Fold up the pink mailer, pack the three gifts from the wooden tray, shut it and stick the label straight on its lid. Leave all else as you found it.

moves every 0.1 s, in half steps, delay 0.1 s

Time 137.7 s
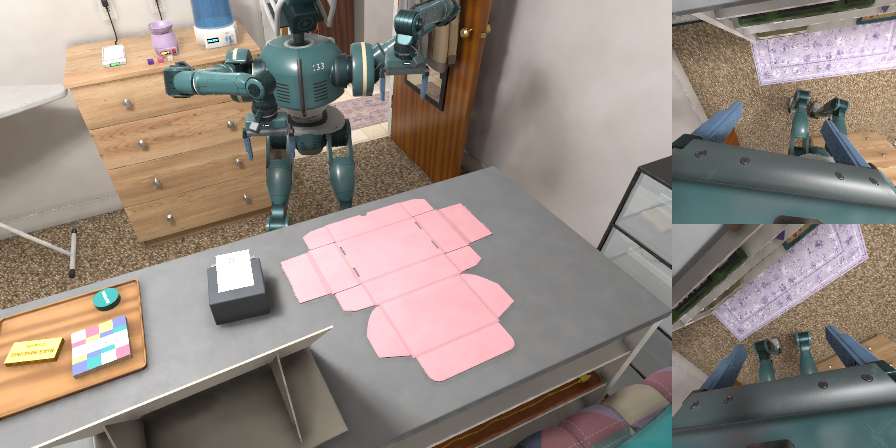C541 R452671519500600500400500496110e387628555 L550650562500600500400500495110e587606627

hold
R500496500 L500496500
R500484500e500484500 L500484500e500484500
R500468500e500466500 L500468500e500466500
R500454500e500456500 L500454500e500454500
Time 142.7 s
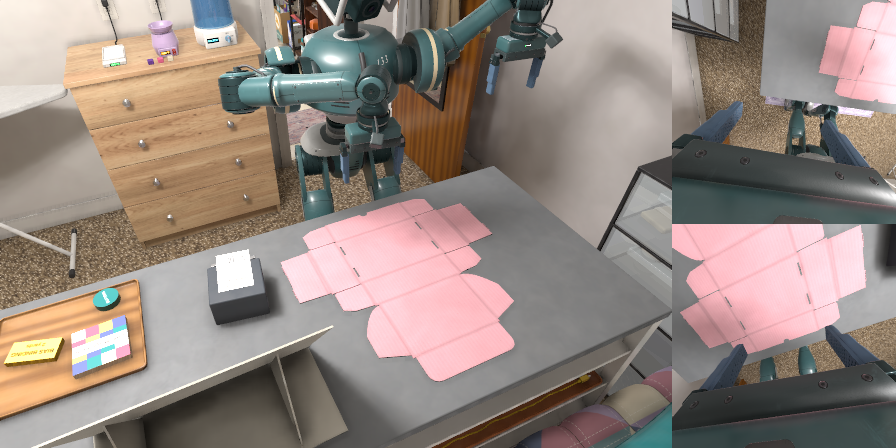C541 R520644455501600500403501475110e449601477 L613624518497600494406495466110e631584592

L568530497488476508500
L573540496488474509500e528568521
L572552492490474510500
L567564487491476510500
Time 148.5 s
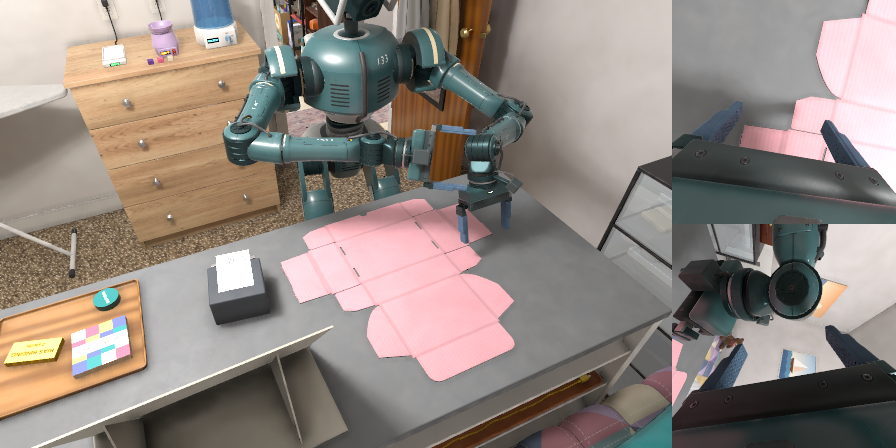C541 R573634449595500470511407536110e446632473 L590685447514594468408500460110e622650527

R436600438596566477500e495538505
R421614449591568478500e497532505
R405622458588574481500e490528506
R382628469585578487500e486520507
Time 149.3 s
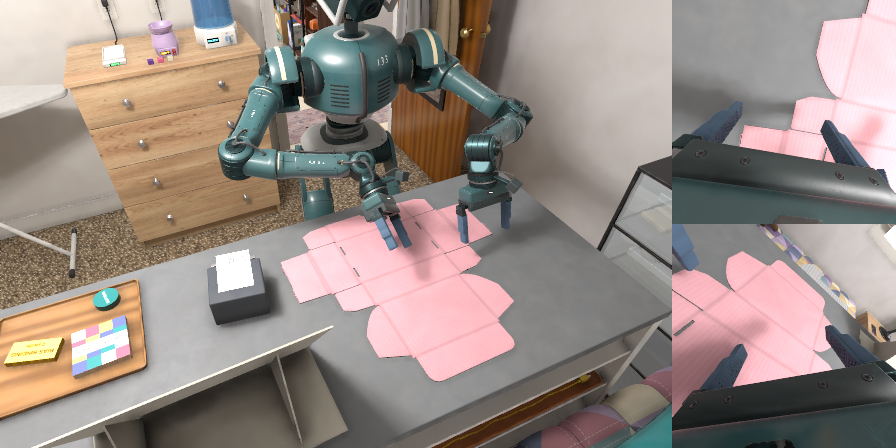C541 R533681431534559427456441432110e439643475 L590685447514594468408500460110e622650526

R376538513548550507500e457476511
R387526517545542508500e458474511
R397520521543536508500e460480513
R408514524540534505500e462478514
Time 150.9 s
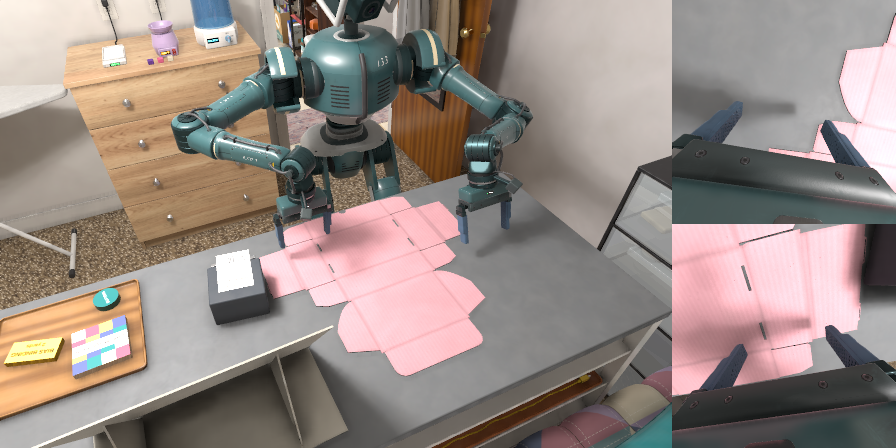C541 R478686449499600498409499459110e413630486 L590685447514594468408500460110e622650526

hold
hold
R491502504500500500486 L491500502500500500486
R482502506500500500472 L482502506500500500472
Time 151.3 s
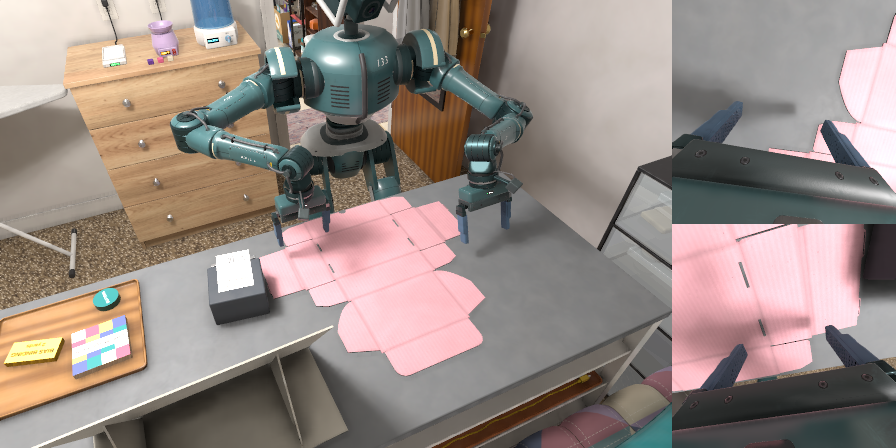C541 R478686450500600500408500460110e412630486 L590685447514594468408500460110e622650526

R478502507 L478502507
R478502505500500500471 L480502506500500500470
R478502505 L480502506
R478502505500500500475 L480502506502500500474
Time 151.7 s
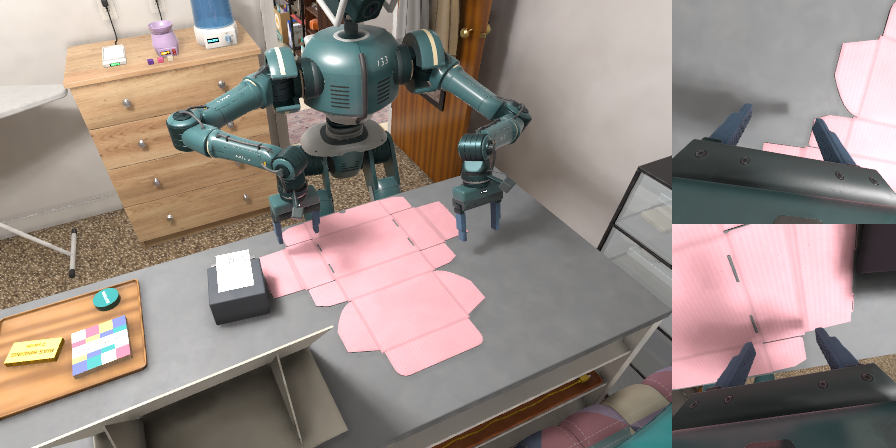C541 R474686451500600500408500460080e409630489 L586685448514594468408500460081e621651526

R480504508 L480500506
R480504508500500500480 L480500506500500500479
R478502507 L480500506
R478502505500500500482 L480502506500500500482
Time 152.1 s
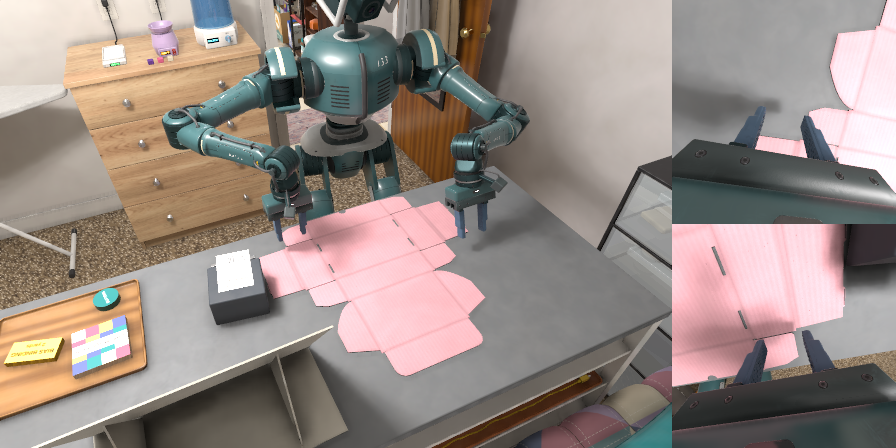C541 R469687453500600500408500460046e405631492 L582685449513594469408500460046e619652524

R478502505 L480502506
R478502505500500500481 L480502506500500500481
R480502508 L480500506
R480502508500500500481 L480502506500500500481
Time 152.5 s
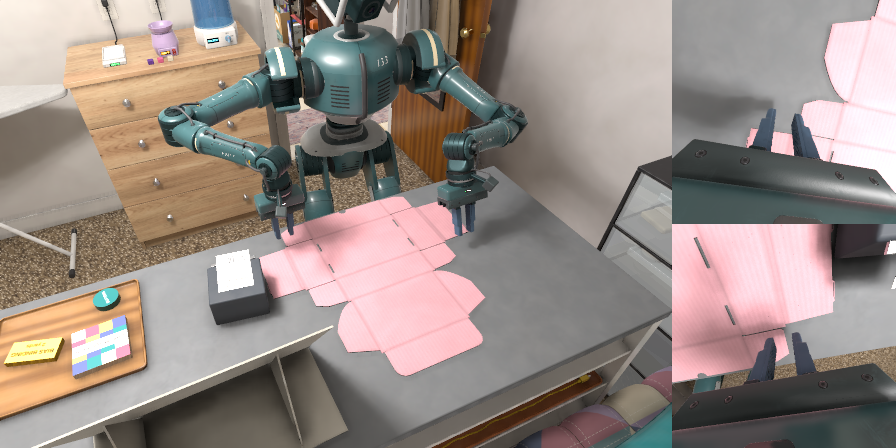C541 R465687454500600500408500460019e402631495 L578686451514594469408500460019e618653523

R478502505 L480502506
R481508504 L480508506
R489532504 L487534503e497508503
R495556503 L496562501
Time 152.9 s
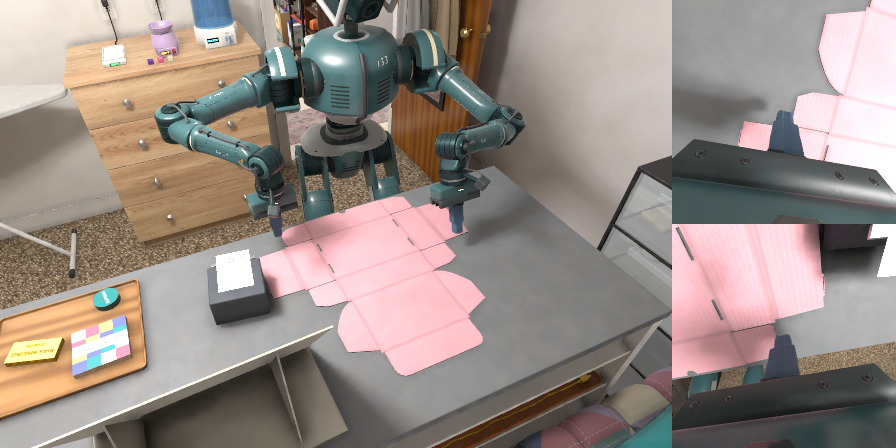C541 R460688455500600500408500460000e399631498 L574686452514594469408500460000e616653522

R500556502 L502560500
R500540500 L500542500
R500518500 L500518500
R498512500 L500510500
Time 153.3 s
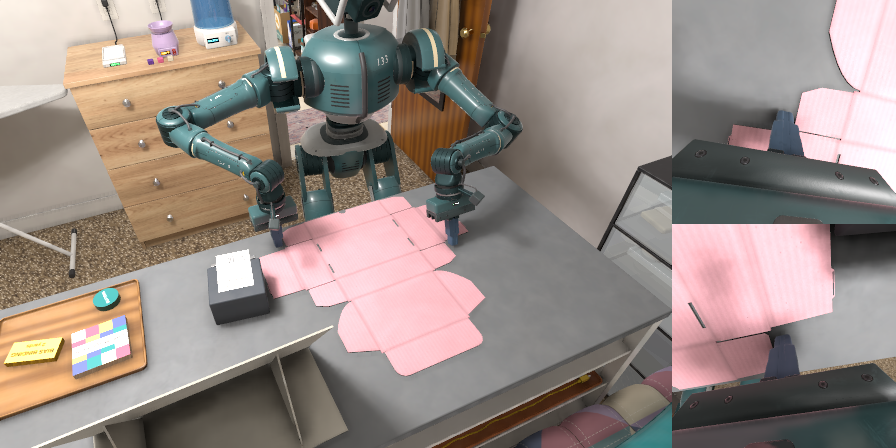C541 R460697456500600500408500460000e399633499 L573697452514594469408500460000e616657524

hold
hold
R512508494 L497506503502502500500
R525504491502502500500 L499504506
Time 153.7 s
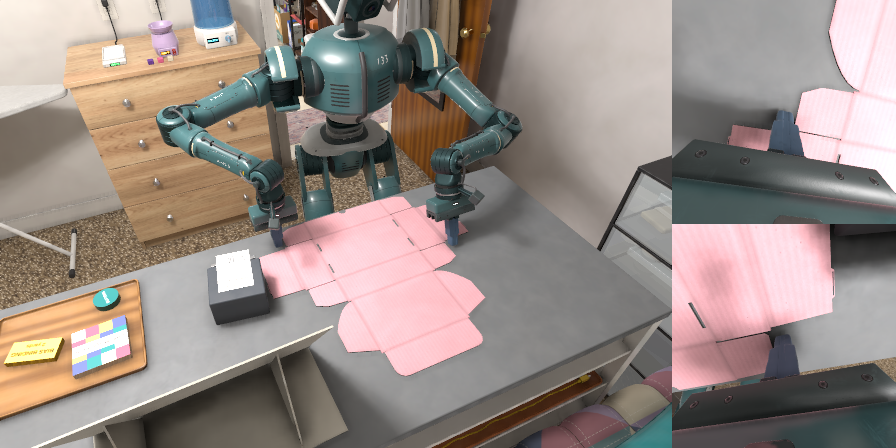C541 R460697456500600499408500460000e399633499 L573697452514594468408500460000e616657524

R546504494 L517504508
R561504502e532500466 L541502507
R570502510 L562502506
R573502513500500498500 L567502503502502500500
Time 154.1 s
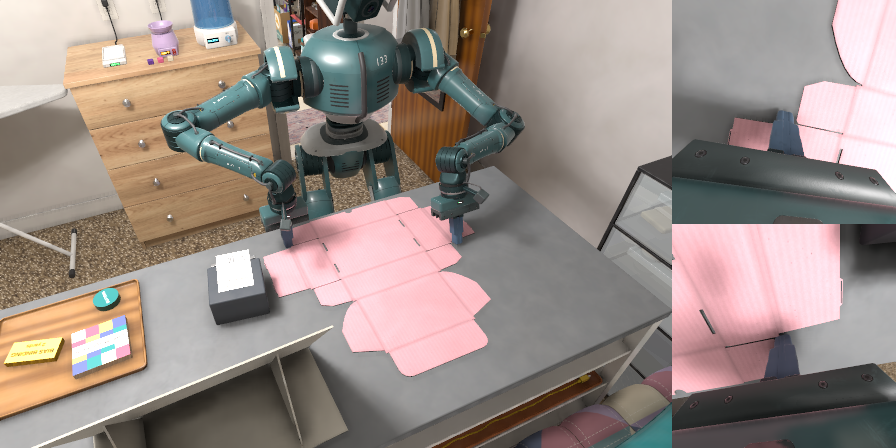C541 R468697455500600500408500461000e404634494 L578697453513594468408500461000e618657526

R569502512500502498500 L567502505
R567502511 L567504505500502500500
R567502511500502498500 L567504503500502500500
R569502512 L569502504
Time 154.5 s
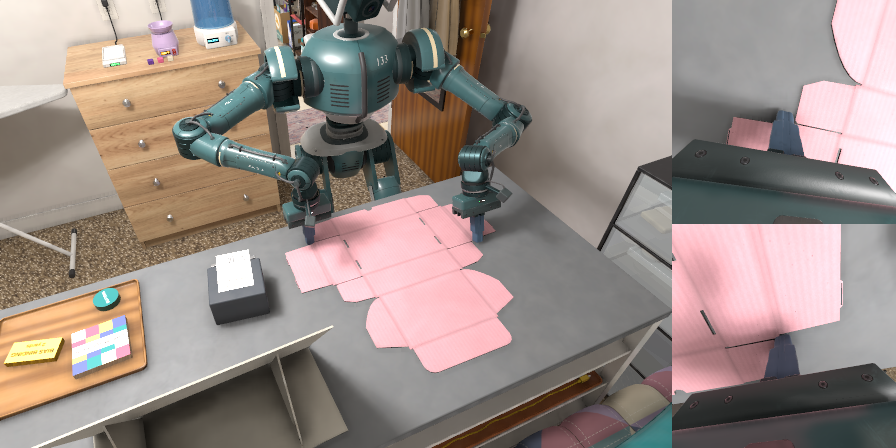C541 R482697458500600500407500462000e412635487 L591697454513594468407500463000e625656533

R567502511500502500500e548502470 L565504503
R559502510e545498473 L563502502500502498500
R526500510 L554502498
R496494509498500500510 L542494489
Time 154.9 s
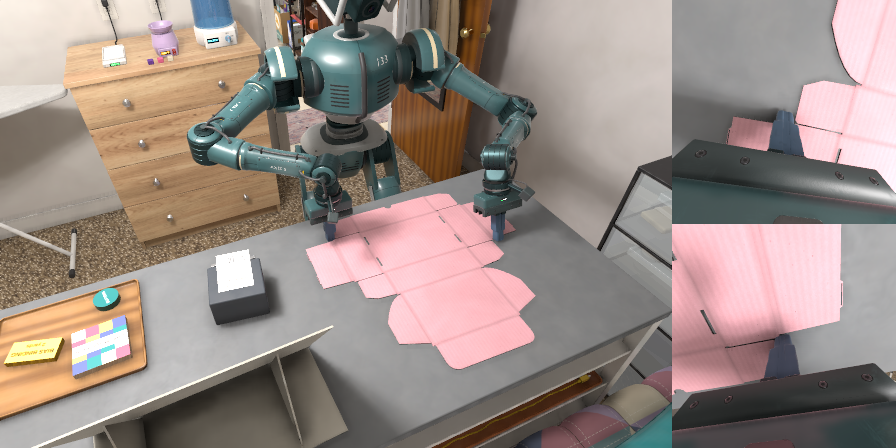C541 R495697460500600500407500463000e422636480 L604697455512594468407500464000e630654539

R495468497497500497507 L529464472498498500500
R519444480491500496510 L519434453494498499500e493468470
R551450456483500492500 L519442426491498496500e478468452
R576470437476500490514 L522474403489498495500
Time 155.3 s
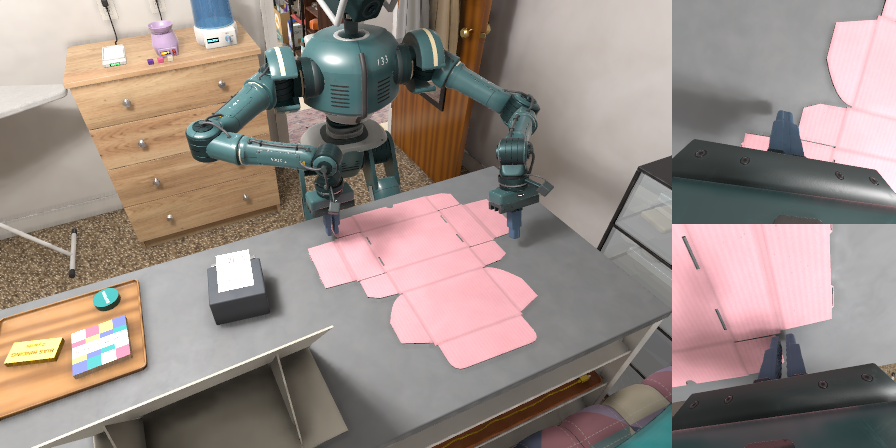C541 R497690458502600495407500463012e422633480 L610688448514593466407500463000e630650537

R588484428472500489500 L526500387487498495500
R593488427472498489510 L525510391487498495500
R591492426472498487500 L515508434
R591498426470498487511e570504483 L505504477
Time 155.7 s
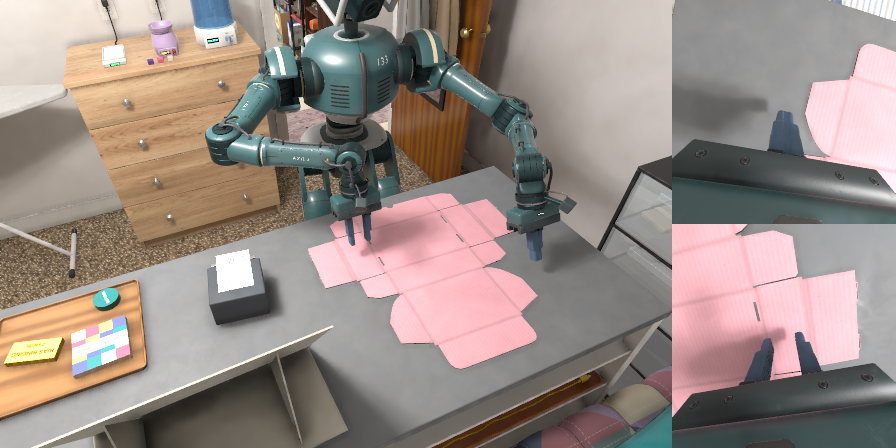C541 R515686444510597476407500463032e435632475 L616688426517590460408500461000e620647524

R590502428470500489500e569504487 L501500496
R590502428470500489511e572504490 L498502500498500500500
R591504426470500487500
R591502426470498487510
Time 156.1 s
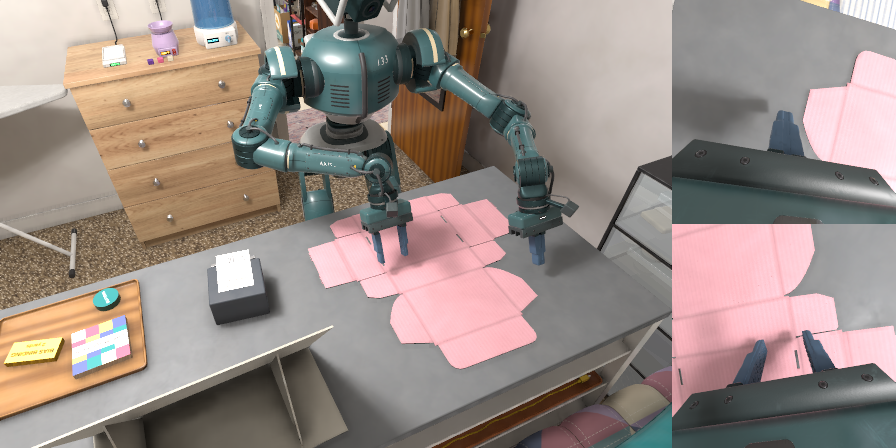C541 R534686428518589457407500462051e451633472 L616688425517589459408500461000e618647522

R590504428470498489500
R590504428470498489510
R590502428470498487500
R583502433472498487500e590512519
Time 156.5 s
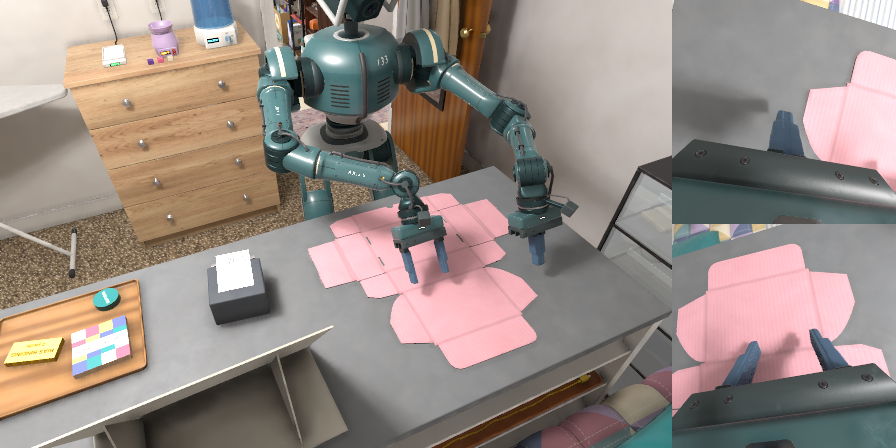C541 R554687413525576440408500461070e468637473 L616688425517589458408500461000e618647522

R553502459481500492500e558506515
R520498484e523504507
R501500496498500500500
hold
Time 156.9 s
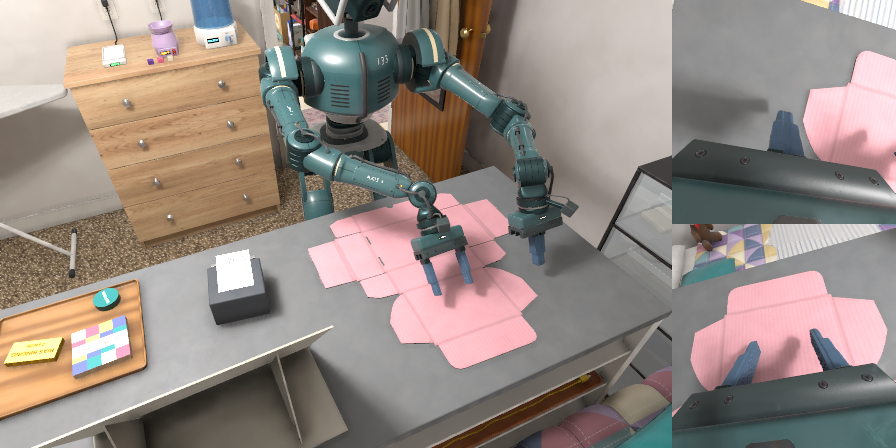C541 R563687406528568433408500461070e481639476 L616688425517589458408500461000e618647522

hold
hold
hold
R489498487500504500500 L493502478500506500500
R481500477500510500500 L487510458500510500500
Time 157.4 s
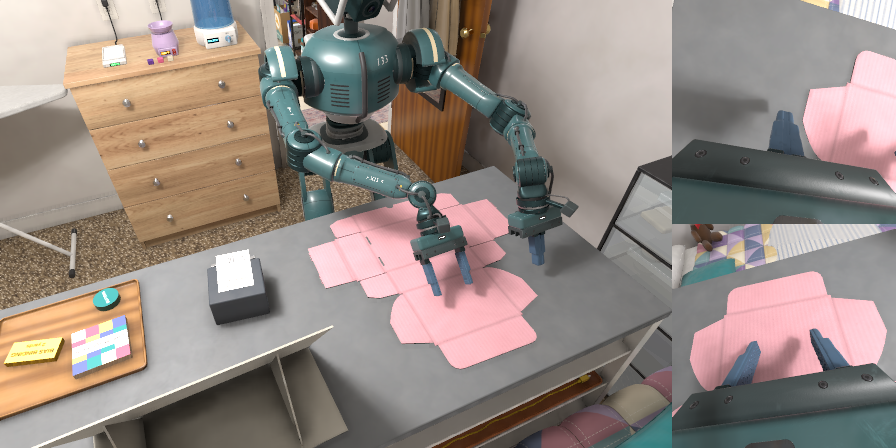C541 R563687406528568433408500461070e481639476 L616688425517589458408500462000e618647522

R482522481 L489526467
R495546495 L497544487
R500550500 L502546500
R502538500 L500536500
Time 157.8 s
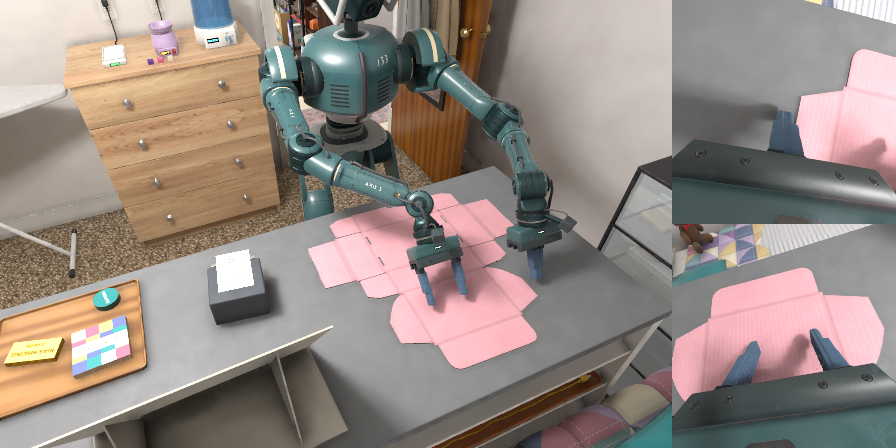C541 R560693403525568432406500465070e481642477 L614694419516589458406500465000e612648517

R500522500 L500518500
hold
hold
R498520500 L490508500
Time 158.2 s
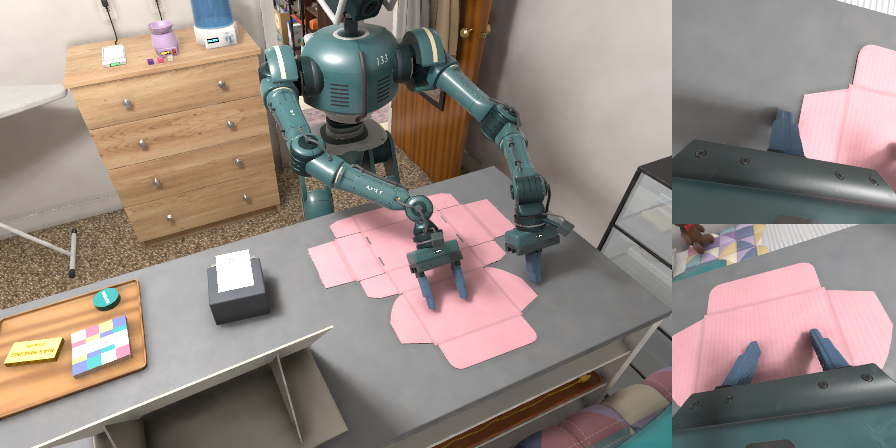C541 R560695403526567431406500465070e482644478 L614696419516589457406500465000e612649518

R498522500 L482504498
L476502497
L477502493
hold
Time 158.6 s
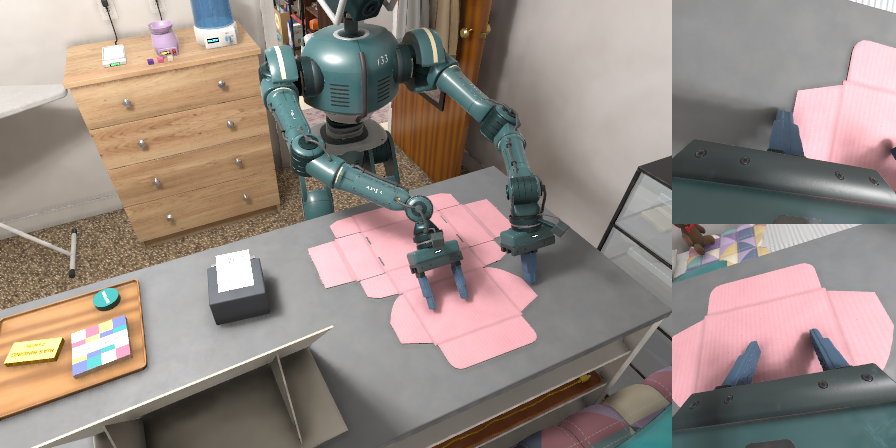C541 R561695403526567430406500465070e482644478 L611696419516589458406500465000e611650517

L495500495
R496522501 L495494495
L491486494
L487476493
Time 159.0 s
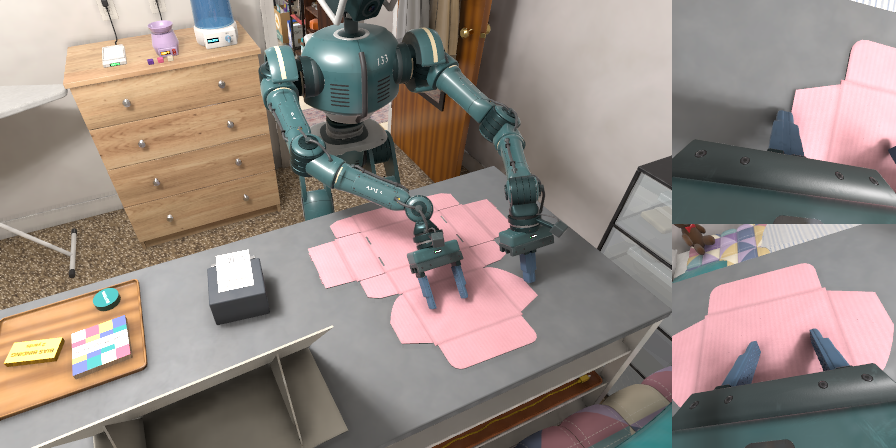C541 R561695403526567430406500465070e482644477 L611696419516589458406501465000e610649517

L482470490
L476466488
L470462487
L462464485
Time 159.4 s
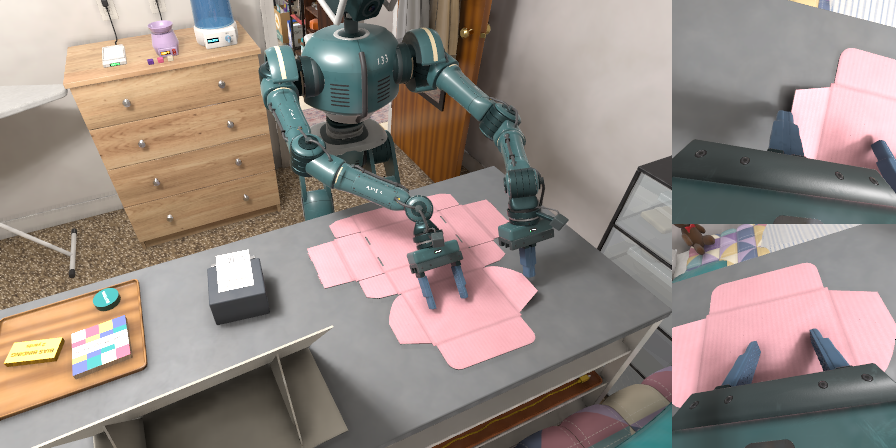C541 R561695403526567430406500465070e482644477 L609689418517589458406501465000e610647515

L462470485
L491490494e502488498
R495518503 L523512507499502504510
R494496515 L540518513498500508507
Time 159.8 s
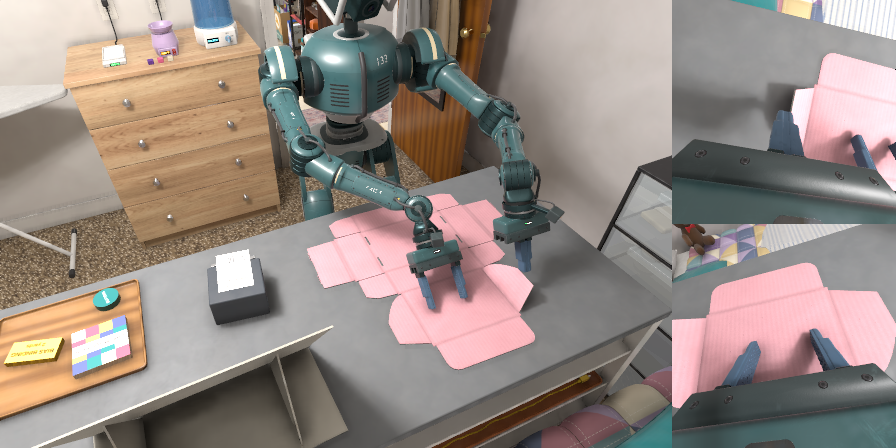C541 R560695403526567430406500465070e482644477 L606685417516589458406501465000e608644513

R491474531e464476488 L534512514497500514516
R481470557e447474482 L520504511495498521500
R471484582e432486484 L508500512493498529520
R464498592e437494488 L500498510492498533500
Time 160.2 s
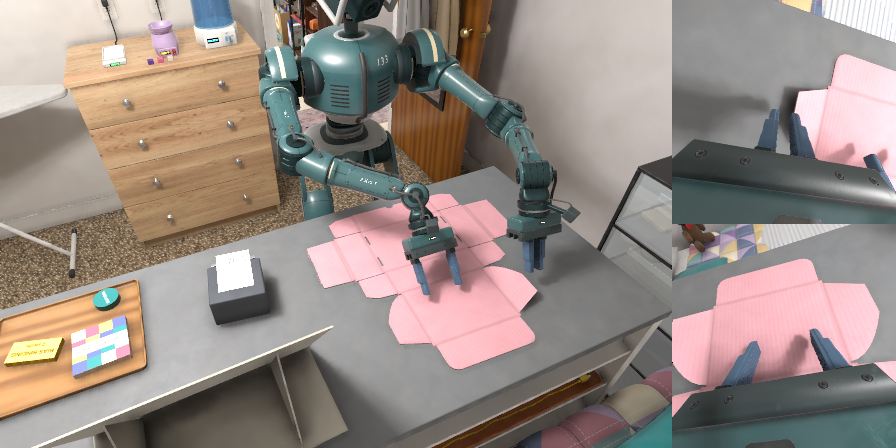C541 R557691412526568431406500465070e475641475 L611687420506589455407488465020e614646518

R464500592 L498500508492498535515
R466498595 L498498508492498535500
R465500597 L498498508491498537515
R465500597e463504500 L494496507491498537500
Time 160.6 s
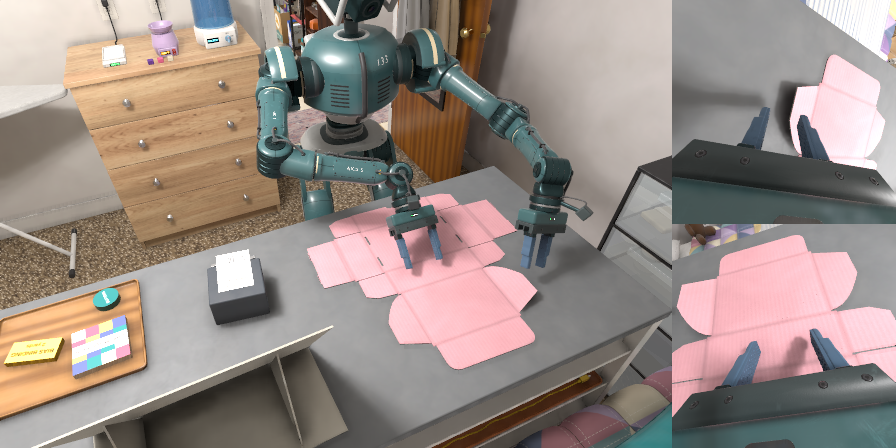C541 R550691432526568431406500465070e463641473 L611686422484585450414463465044e619650523

R464500594e471500500 L495496505492498535514
R466500595e477506501 L493496505492498535500
R466502595e485512503 L493496505492498535515
R467504589e491510502 L493492503492498535500
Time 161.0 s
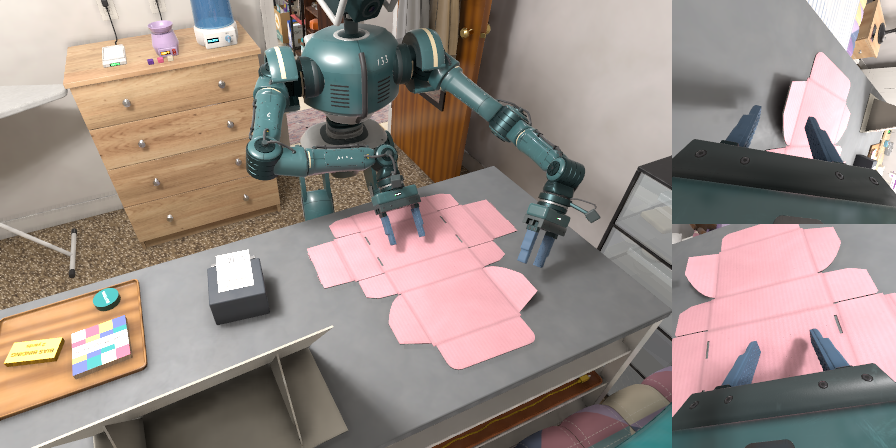C541 R543691452526568431406500465070e457642473 L609685423463574444428439467067e621654527

R469508579e497514503 L492492500492498535515
R480526551e501520504 L490494500491498537500
R493540521e503522505 L490494500491498537526
R499532504500500500500 L490494498492498535500
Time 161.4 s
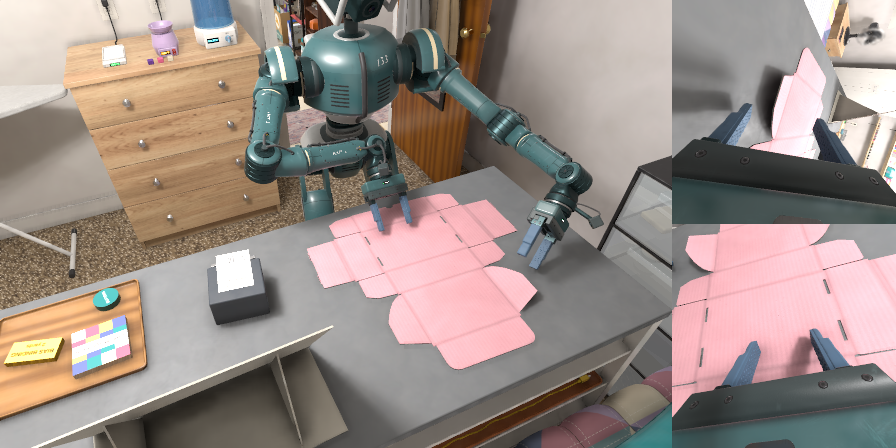C541 R537694465525568431406500465070e455645474 L608684423446559439447421471090e620658529

L488492497492498535500
R498518502 L488496497494498536500
L490494498492498533500
L494496499495498521500
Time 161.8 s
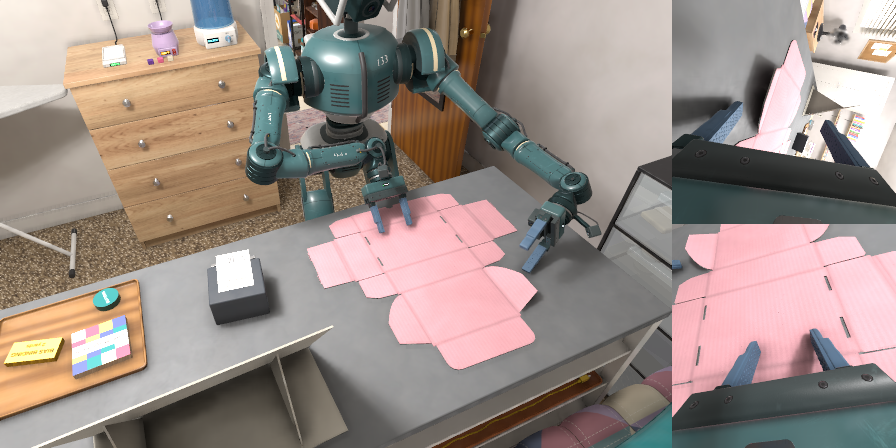C541 R538695465526567430406500465070e456646474 L605682423434539436469408475110e618663529

L498500498
hold
hold
hold
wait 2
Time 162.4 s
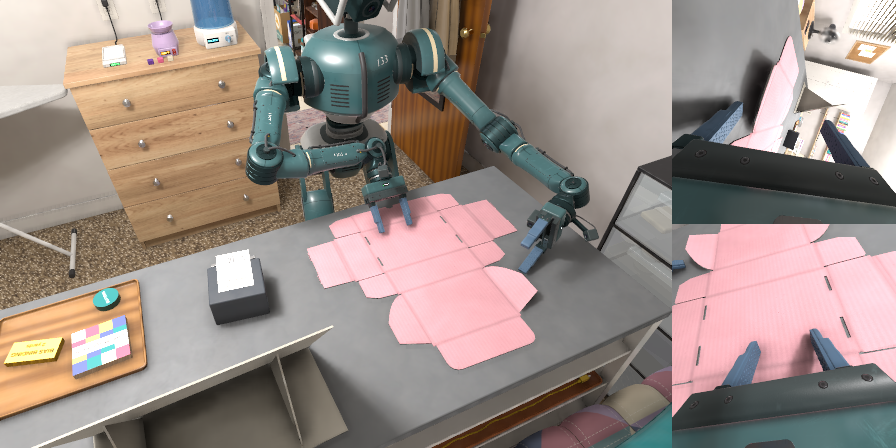C541 R538695465526566430406500465070e456647474 L605681423433534434475406476109e616664529

L500502498
hold
L498502498
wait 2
R498522502 L478502489
R498526502 L454502479
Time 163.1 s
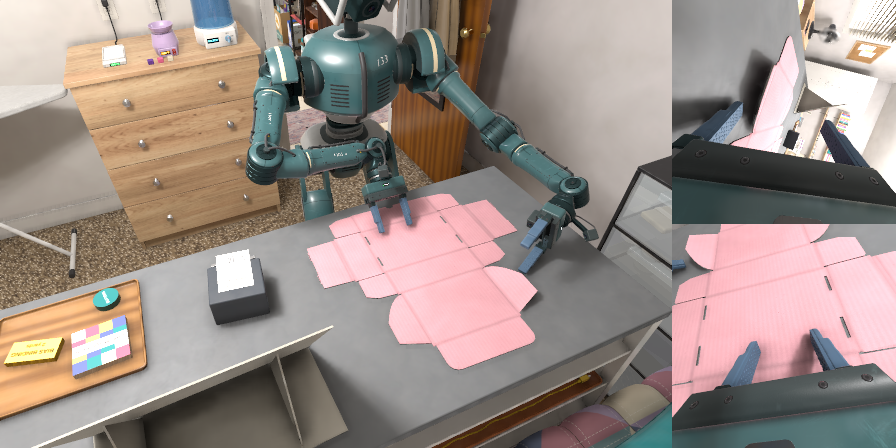C541 R538695465526566430406500465070e456647474 L605681422433534434475406476109e616664529

R496528501 L443502472
L446498475500502502500
L454472487494508509500
L461444501486514517500
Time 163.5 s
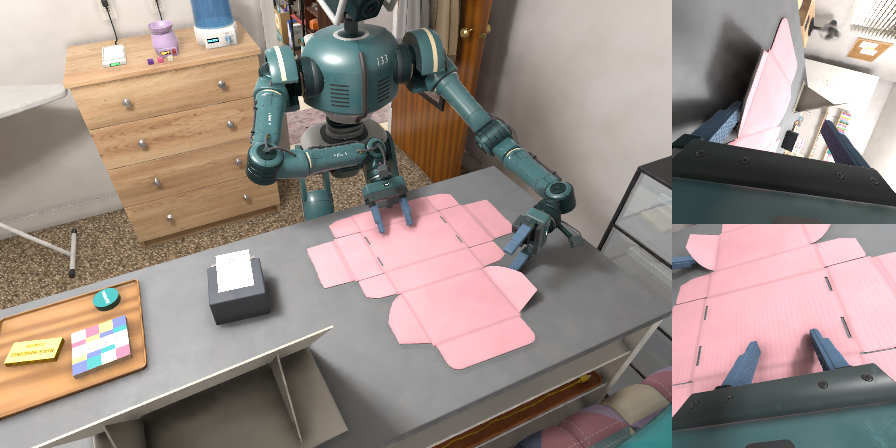C541 R538695465526566429406500465070e456647474 L593681418432534435476406477110e612665526

L467428517482520523500
L471428528482524527500
L475434537484526527500e500500500
L477440546483528529500e501504504
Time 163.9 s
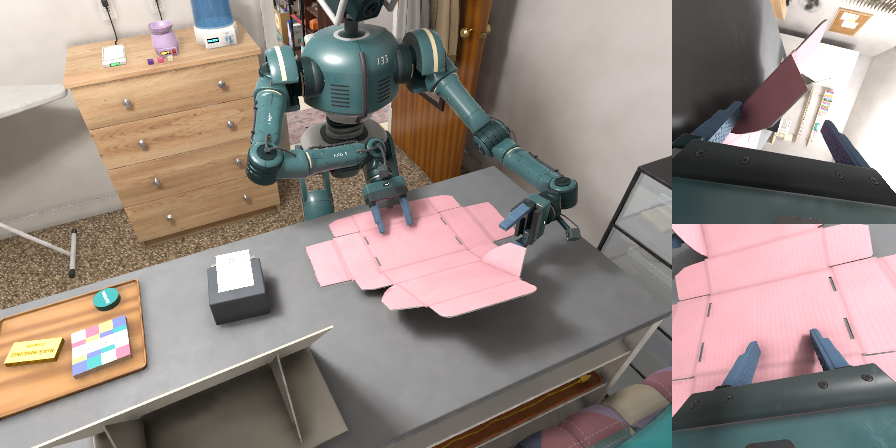C541 R538695465527565429406500465070e456647474 L588667422420515442488401492110e611666525

L478444559485526529500
L478450567487524530500
L476458577488522526500
L475468582491520522500
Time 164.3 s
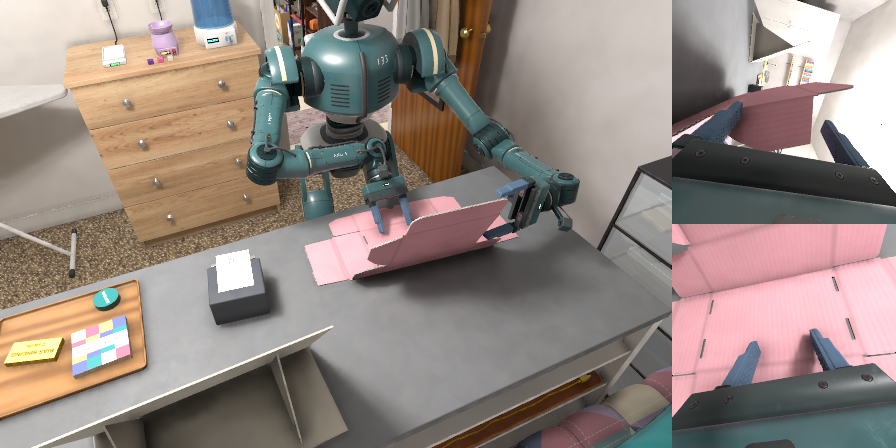C541 R538695465526565429406500465070e456647474 L584656435410493457506400503110e612669529

L472484588497516514500
L469496583502510502500
L460510575505506487500
L453518569510504476500e535508561
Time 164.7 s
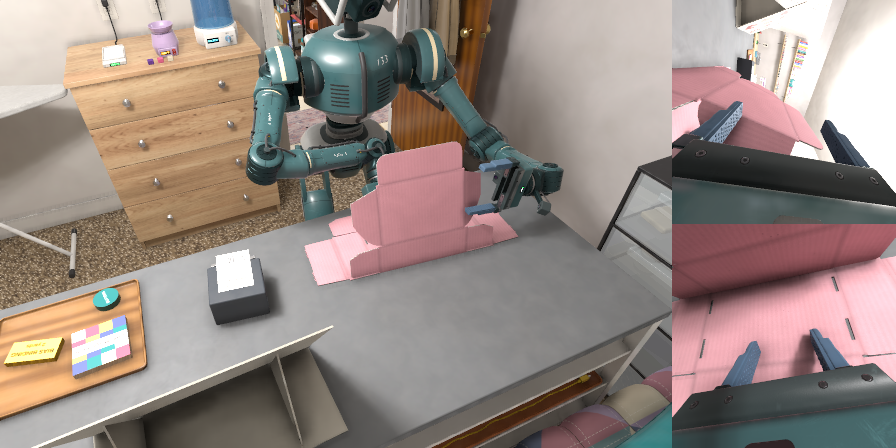C541 R538695465526565429406500465070e456647474 L578653453407488465511401504110e613679541

L452524559513504468500
L452530548514504466500
L454536541514502466500
L467536529513500470500
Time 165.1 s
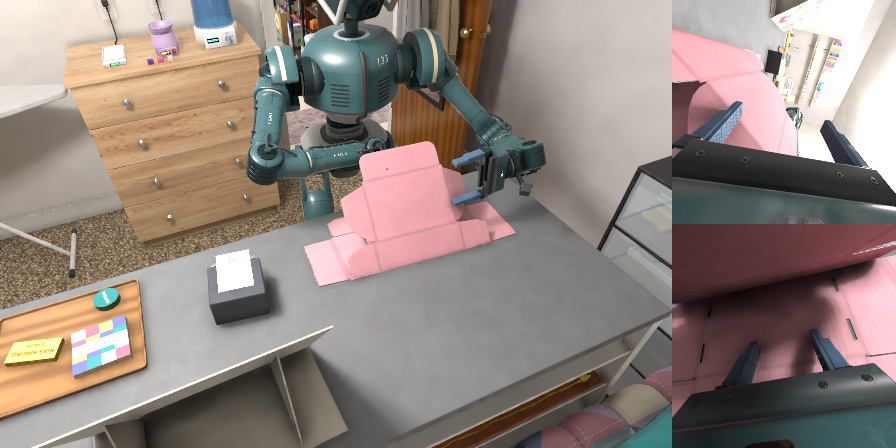C541 R538695465526566429406500465070e456647474 L569658465407515466486401496109e621678553

L507504497506502493500
L541470464496502516500
L564460443493500523500
L568464436494500519500
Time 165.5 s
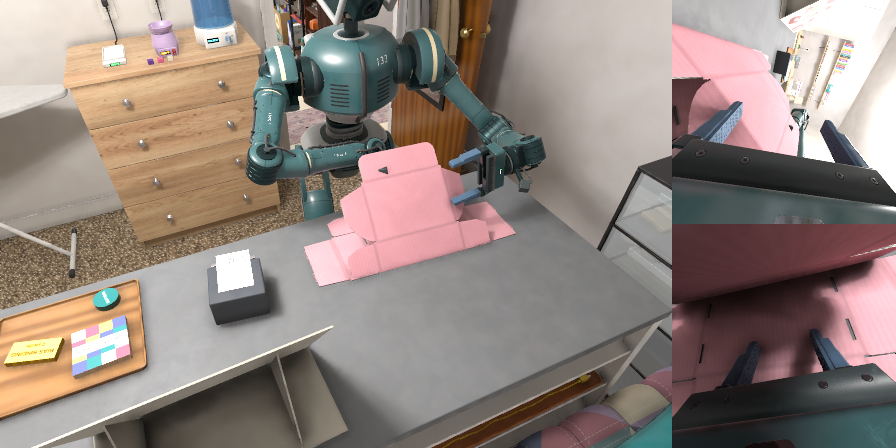C541 R538695465526566429406500465070e456647474 L571657463407516466484401495109e623676552

L562476428497498512500
L551488419501494504500
L541504413504490493500
L533516409506486485500
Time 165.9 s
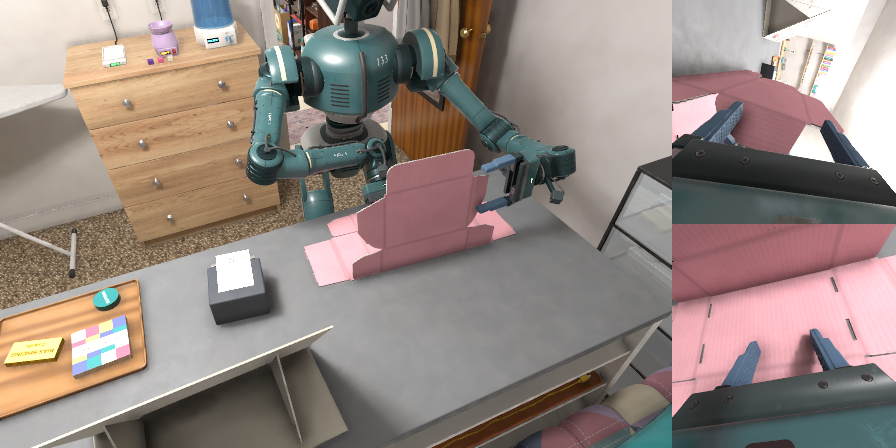C541 R538695465526565429406500465070e456647474 L583652448407509464491400496109e620671540

L529526416509484478500
R496522499 L528532431512484474500
R493498496511500505500 L531534448515484473500
R491474488517502506500 L535532465513488472492
